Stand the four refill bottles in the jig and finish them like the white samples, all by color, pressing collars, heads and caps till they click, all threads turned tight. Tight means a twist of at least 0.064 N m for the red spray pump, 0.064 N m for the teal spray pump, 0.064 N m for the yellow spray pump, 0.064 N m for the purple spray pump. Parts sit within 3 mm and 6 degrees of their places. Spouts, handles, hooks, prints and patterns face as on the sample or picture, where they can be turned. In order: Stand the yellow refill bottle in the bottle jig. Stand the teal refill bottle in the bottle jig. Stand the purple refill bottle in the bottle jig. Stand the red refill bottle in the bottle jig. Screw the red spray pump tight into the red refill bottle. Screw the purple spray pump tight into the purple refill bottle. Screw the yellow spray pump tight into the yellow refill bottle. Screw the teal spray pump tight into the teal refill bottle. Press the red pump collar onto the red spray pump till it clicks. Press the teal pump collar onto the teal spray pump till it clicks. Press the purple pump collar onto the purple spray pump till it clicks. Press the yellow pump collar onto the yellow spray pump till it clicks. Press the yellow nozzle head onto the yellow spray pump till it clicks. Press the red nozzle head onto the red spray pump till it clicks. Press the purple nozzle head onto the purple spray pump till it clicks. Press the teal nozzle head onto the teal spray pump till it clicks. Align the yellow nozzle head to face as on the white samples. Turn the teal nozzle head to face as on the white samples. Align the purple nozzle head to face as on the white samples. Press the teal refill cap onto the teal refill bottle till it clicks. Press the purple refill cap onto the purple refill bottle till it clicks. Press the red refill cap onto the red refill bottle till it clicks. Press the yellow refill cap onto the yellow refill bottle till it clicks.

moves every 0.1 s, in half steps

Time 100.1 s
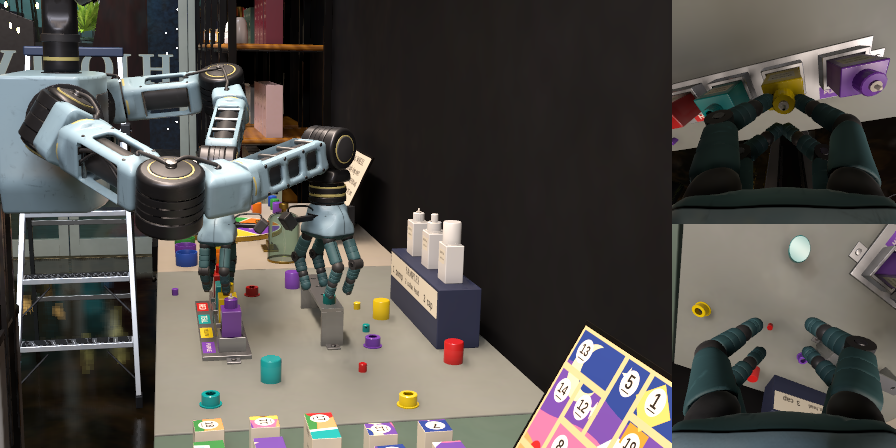C511 R500594606500600500435500576042t519471631i519529631m481529631r481471631e446551552 L450607652498600501485501401017t519516630i519483630m481493630r481504630e444523722

L506502521500644500500
L511502518500644500500
L514500515500644500500e499498508
L516500511500644500500
L517500507502644500500
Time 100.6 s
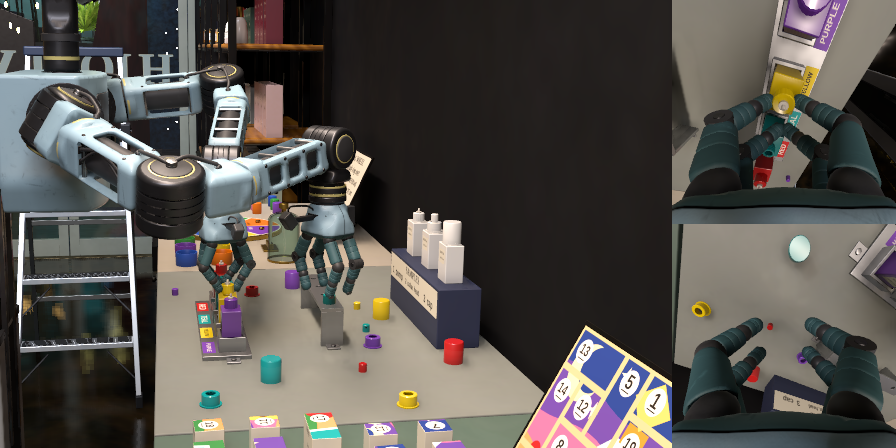C511 R500594606500600500435500576042t519471631i519529631m481529631r481471631e446550552 L453607656501600502405501469017t519516630i519483630m481493630r481504630e444523725

L518502501502642500500
L519502497500642500500
L516502493500642500500
L514500490500638500500
L510500490500620500500
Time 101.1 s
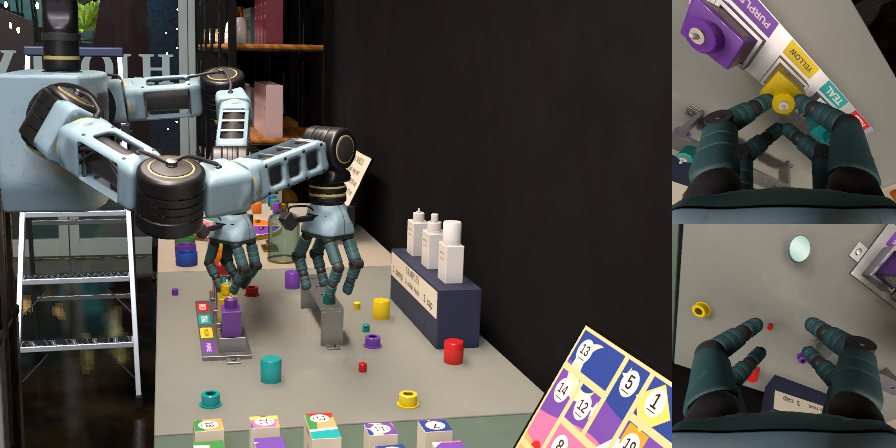C511 R500594606500600500435500576042t519471631i519529631m481529631r481471631e446550552 L458607655502600500428501569017t519516630i519483630m481493630r481504630e444525725

L506500491500594500500
L501500494500558498500
L498500498500528498500
hold
hold
